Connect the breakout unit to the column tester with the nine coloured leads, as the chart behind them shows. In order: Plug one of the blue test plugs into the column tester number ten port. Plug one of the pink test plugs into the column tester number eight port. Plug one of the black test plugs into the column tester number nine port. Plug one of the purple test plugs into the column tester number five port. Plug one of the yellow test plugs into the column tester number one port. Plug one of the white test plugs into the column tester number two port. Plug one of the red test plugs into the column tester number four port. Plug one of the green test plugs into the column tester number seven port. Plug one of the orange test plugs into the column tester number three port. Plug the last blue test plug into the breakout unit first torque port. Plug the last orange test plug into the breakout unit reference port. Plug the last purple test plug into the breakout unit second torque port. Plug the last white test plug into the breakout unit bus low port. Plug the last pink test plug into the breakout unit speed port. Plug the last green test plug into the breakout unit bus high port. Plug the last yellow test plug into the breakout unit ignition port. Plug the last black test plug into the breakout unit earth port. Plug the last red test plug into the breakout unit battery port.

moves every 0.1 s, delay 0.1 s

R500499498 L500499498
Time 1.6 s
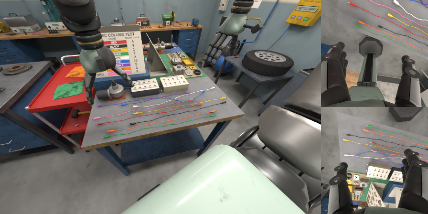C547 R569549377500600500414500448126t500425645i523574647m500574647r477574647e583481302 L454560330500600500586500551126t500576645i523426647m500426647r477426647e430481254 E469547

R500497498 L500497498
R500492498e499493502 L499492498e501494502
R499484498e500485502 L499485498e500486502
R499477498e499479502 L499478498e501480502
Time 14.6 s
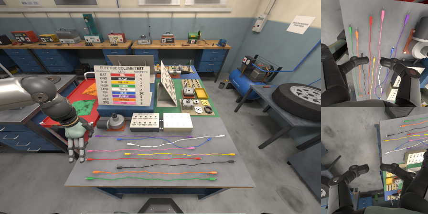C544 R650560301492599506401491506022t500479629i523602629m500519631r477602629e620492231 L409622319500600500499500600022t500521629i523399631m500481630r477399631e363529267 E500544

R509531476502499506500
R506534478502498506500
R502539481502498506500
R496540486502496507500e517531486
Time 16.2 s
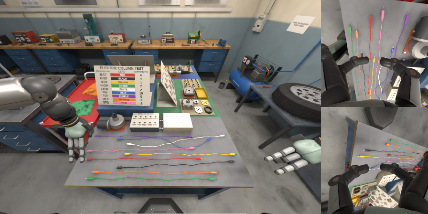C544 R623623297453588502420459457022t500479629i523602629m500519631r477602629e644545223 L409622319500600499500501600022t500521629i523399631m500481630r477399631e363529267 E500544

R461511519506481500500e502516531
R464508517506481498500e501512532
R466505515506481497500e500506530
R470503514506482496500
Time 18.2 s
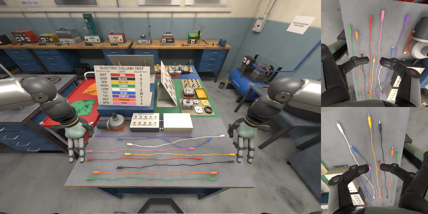C544 R590624319495600498496498400022t500479629i523602629m500519631r477602629e639534265 L409622319500600499499501600022t500521629i523399631m500481630r477399631e363529267 E500544

R503496500501497497500
R502497500501498498500
R501498500
hold
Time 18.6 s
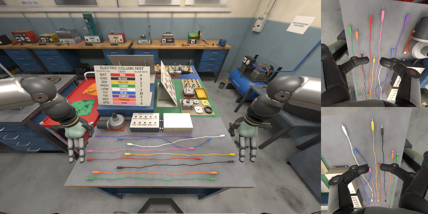C544 R592623320499600500501500400022t500479629i523602629m500519631r477602629e638531266 L409622319500600499500501600022t500521629i523399631m500481630r477399631e363529267 E500544

hold
hold
hold
R500499499
R501499499
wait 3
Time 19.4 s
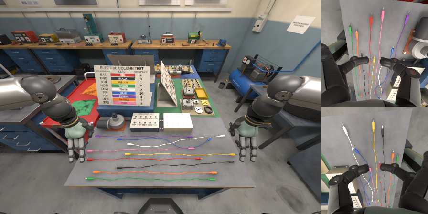C544 R592623320500600500501500400022t500479629i523602629m500519631r477602629e638531266 L409622319500600499499501600022t500521629i523399631m500481630r477399631e363529266 E500544

R495499500500498501500 L501500500t500503500m500497500
R488498500501496504500 L503502501t500507500m500493500
R478497501502494508500 L506504504t500510500m500491500
R469496501502492511500 L510506508499500500500t500512502m500489501
R463495502503490513500 L513509511t500512506m500489506e511499523
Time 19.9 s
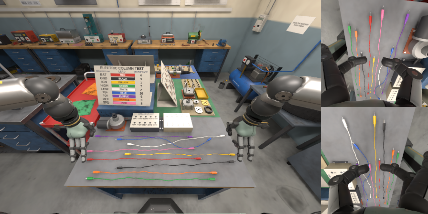C544 R587622321494600501506502400022t500479629i523602629m500519631r477602629e638532266 L411623320500600499500501600033t500526629i523399631m500475631r477399631e364529269 E500544

R462495503503489514500e501507502 L516512513499500500500t500512510m500488510
R460494503503488515500e502513503 L518514515498500499500t500511512m500488513
R460494502503488515500e501513505 L519514516t500511511m500489510
R461494502503489514500e499507506 L518515516499500500500t500512507m500490506e516508528
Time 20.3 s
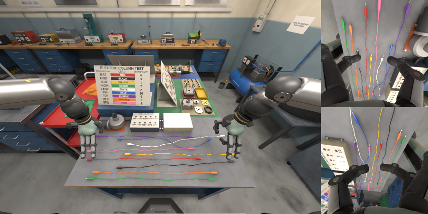C544 R570620322474596503521508402022t500479629i523602629m500519631r477602629e638535267 L417629326500600497499503600062t500540638i523399631m500460641r477399631e370528279 E500544

R461495502504489514500e497503508 L516517515499500500500t500510503m500492502e516514527
R460495502503489515500 L514520514499500499500
R459495503503489515500 L512522514499500499500
R460495503503489515500 L509523512e513516519
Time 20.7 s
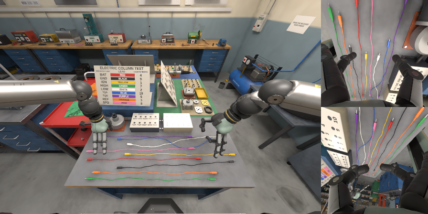C544 R552618324454589501534518408022t500479629i523602629m500519631r477602629e637537270 L425637333500600494500506600086t500553645i523399631m500449647r477399631e377532291 E500544

R459494503504489515500 L506524510500500500500e510522516
R460495503504489515500 L503524508
R459495503503488515500 L501522506
R459495503503488515500 L500519504
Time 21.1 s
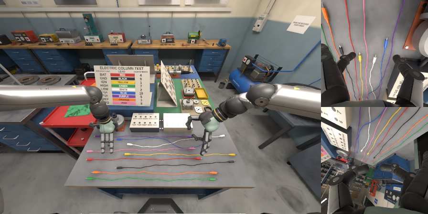C544 R535615325437577496543531415022t500479629i523602629m500519631r477602629e634539277 L428647338500600493500507600087t500553645i523399631m500448647r477399631e381539297 E500544

R460495503503489515500e486506524 L499515503
R462495503503490514500e485506524 L499510502
R465496503503491512500e483509524 L500505500
R474497502502493509500e486508519 L500502499
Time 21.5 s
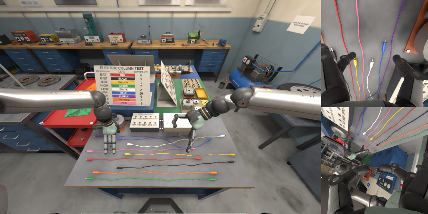C544 R517613327423562487549544425022t500479629i523602629m500519631r477602629e628542287 L428654339500600493500507600087t500553645i523399631m500448647r477399631e383543299 E500544

R484498500501496507500
hold
R499499498
hold
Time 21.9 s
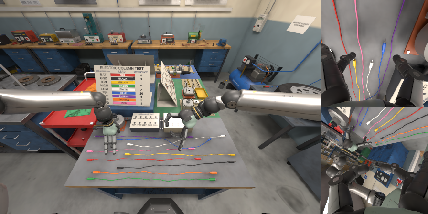C544 R509612328418555482549550429022t500479629i523602629m500519631r477602629e625544292 L428655339500600493500507600087t500553645i523399631m500448647r477399631e383543299 E500544

hold
hold
L500501498
L499503497
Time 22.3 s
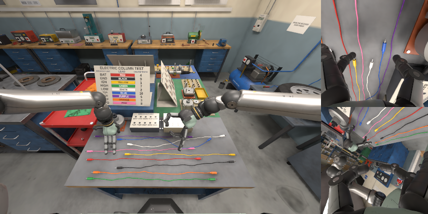C544 R509612328418555483549551429022t500479629i523602629m500519631r477602629e625544292 L428655340500600494500506600087t500553645i523399631m500448647r477399631e383543299 E500544

L499505496
L499504496
L499504496
L499505497
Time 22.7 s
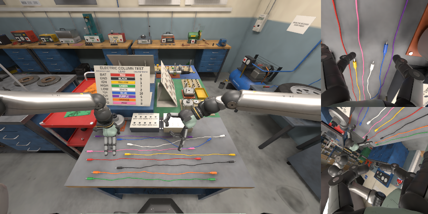C544 R509612328418555483549551429022t500479629i523602629m500519631r477602629e625544292 L427657338500600494500506600087t500553645i523399631m500448647r477399631e383544299 E500544

L499505497
L499504497e501508501
L500505497e501510501
L500505498e500507501
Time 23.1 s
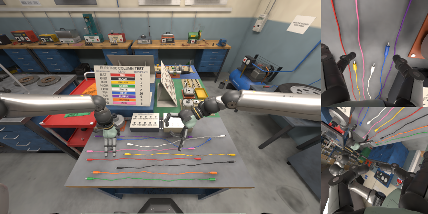C544 R509612328418555483549551429022t500479629i523602629m500519631r477602629e625544292 L427659338500600493500507600087t500553645i523399631m500448647r477399631e382546299 E500544

L500504498500501500500e500506501
L500504498e500506501
L500506498
L500505499
